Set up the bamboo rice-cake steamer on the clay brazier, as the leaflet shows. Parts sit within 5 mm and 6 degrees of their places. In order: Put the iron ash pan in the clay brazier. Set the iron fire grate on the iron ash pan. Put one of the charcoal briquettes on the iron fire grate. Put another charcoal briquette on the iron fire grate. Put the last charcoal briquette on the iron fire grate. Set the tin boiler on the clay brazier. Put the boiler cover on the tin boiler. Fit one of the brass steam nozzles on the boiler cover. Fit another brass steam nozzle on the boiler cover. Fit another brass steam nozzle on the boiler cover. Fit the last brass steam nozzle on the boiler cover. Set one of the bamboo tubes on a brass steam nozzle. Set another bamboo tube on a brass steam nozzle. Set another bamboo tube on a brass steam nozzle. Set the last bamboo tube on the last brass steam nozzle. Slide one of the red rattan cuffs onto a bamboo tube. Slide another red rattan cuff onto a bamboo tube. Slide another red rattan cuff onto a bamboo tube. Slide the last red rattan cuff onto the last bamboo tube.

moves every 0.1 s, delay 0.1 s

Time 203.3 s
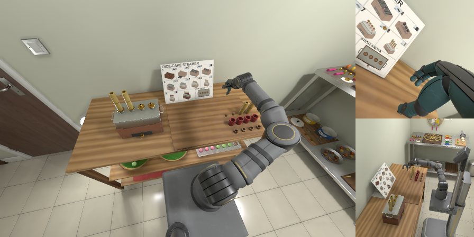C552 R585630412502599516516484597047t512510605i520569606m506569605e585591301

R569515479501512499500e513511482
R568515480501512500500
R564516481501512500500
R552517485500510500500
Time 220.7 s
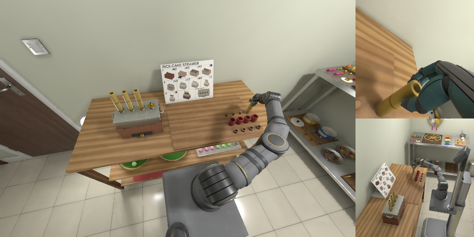C552 R634651404507598516536482591023t512520604i521556606m506556605e588608302

R486472503500497500500
R473470507500494500500
R456472512499491500500
R444475515499488500500e499487499
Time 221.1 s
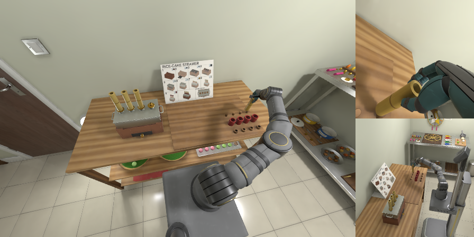C552 R629642406506598517533482593023t512520605i520556606m506556605e588604301

R435478517500487500500
R432479518500486500500
R431479518500485500500
R431480518499485500500
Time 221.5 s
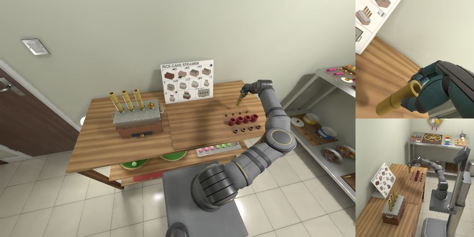C552 R609635411504598517519483597023t512520605i520556606m506556605e587600301

R431480517499485500500e489491513
R431480516500485501500t502508498e489494514
R430479513500485501500
R430479510500486501500
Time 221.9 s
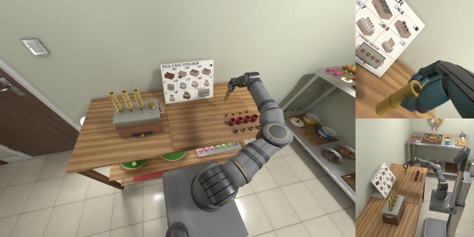C552 R586628417501599517503483599023t513520605i520556606m506556605e584596305

R430480506499486500500
R429480503499486500500e487491512
R430480499500485500500
R430480496500485500500
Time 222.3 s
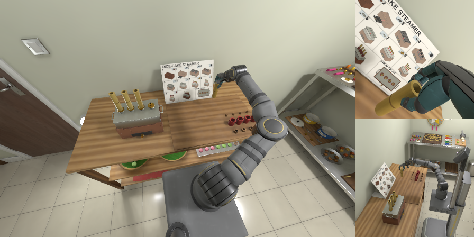C552 R563622419498599516487484598023t513520605i520556606m506556605e580592309

R430480492500485500500
R430480488499486500500e488491507
R431481485499486501500
R432481482500487501500
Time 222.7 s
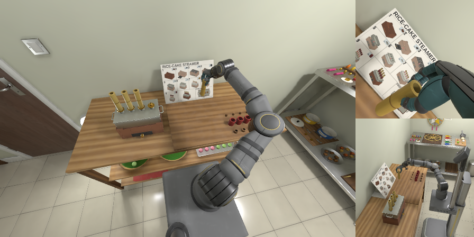C552 R540615416496599515471484594023t513520605i520556606m506556605e576589312

R433482479500487500500
R433481476500487500500e487488505
R434482473499487500500e487490506
R435482471499487501500
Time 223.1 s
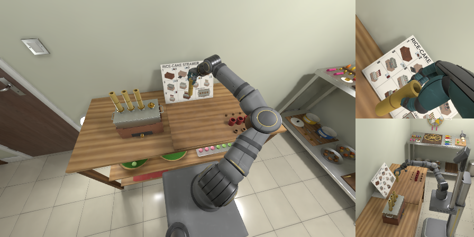C552 R518609410494599514457484589023t513520605i520556606m506556605e572585314

R436482470499487500500
R436483468500487500500
R436483468500487500500e480490507
R437483468500488501500e478491509
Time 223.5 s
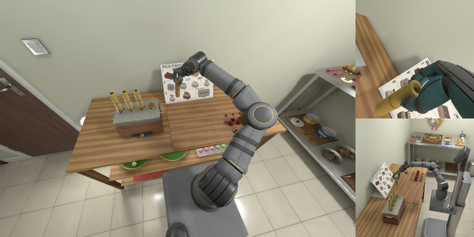C552 R496604400492599513444485582023t513520605i520556606m506556605e567581315

R437483468499488501500e475492510
R437483468499488500500e472491510
R439484468499488500500e470491510
R441485470500488500500e470493510
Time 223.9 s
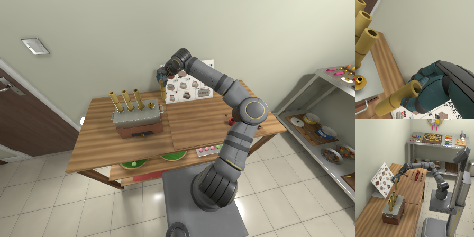C552 R476598389490599511434485574023t513520605i520556606m506556605e559577318

R452493475500490501500
R464500481500493501500
R479503489
R490502495500498500500
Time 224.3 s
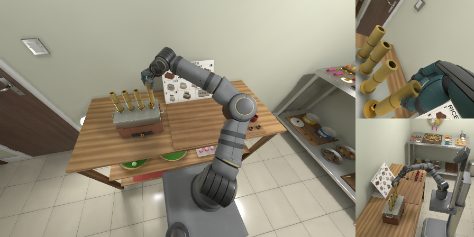C552 R460596381489599510427485566023t513520605i520556606m506556605e551576321

hold
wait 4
R501500500
R502500500
hold
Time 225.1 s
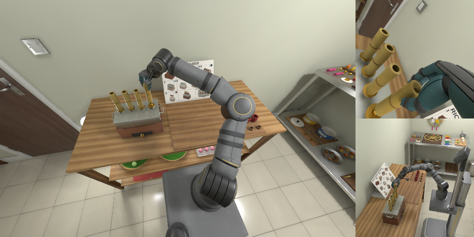C552 R458597381489599509426485565023t513520605i520556606m506556605e549576322

hold
hold
R501504500500500501500
R501509500500500502500
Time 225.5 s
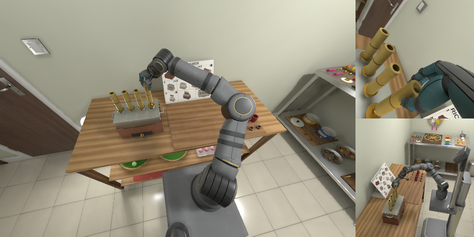C552 R459597381489599509426485565023t513520605i520556606m506556605e550576322

R501513500
R501514500
R501516500
R501516500
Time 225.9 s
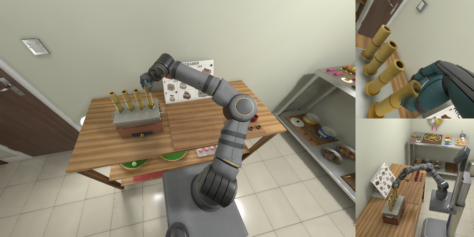C552 R459601381487599510426484565023t513520605i520556606m506556605e551577322

R501513500
hold
hold
hold
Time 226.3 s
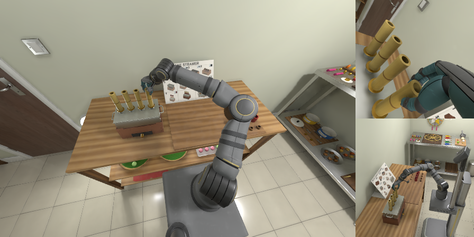C552 R459605380487599510426484565023t513520604i520556606m506556605e553577322

R500500501t500505499i499496499m500498499
Rt500502500i500499500m500499500
Rt500499500i500501500m500501500
Rt500499500m500502500
Rt500498500i500502500m500502500
Rt500498500i500503500m500503500
Rt500495500i500507500m500506500
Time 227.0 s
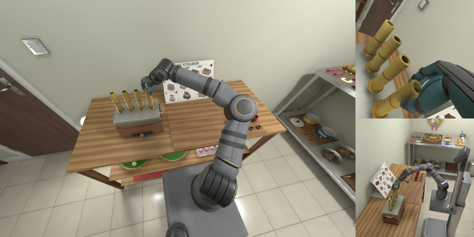C552 R459605381487599509426484565027t513518605i520558606m506558605e552577322

Rt500491500i500511500m500511500
Rt500493500i500509499m500509500
Ri500505499
hold
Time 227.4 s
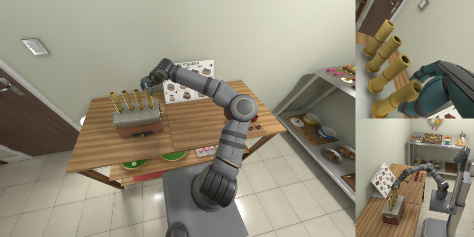C552 R459605381487599509426484565045t513511605i520568606m506568605e552577322

hold
R501498500
R501487500
R503476501e495497500
R517474508501501497500e501497497
R534482515503502495500e509499495
